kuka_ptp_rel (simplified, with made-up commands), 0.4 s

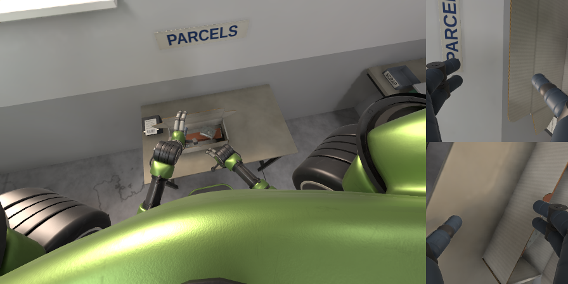R joints -29 -21 100 -1 -84 -8, 333 -67 891, 46 35 -82, 64 50 58, 89, tips 0 -54 146, 12 52 146, -12 52 146. L joints -30 -23 133 -6 -76 12, 451 50 1167, 91 -30 -28, -26 8 -96, 88, tips 0 53 145, 12 -53 147, -12 -51 147. Torso joints 834. Base. Head -12 69. Camera 74 -13 1815, 36 -7 -93, -20 -98 0

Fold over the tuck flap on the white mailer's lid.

R: PTP_REL {A1 -0.51, A2 -0.72, A3 0.75, A4 -0.07, A5 0.21, A6 0.52}
R: GRIP(88.4)
L: PTP_REL {A1 -0.83, A2 -0.78, A3 0.77, A4 -0.60, A5 0.17, A6 0.77}
L: GRIP(88.4)
SET_base({forward 1.3, left 0.3, turn_left 0.00})
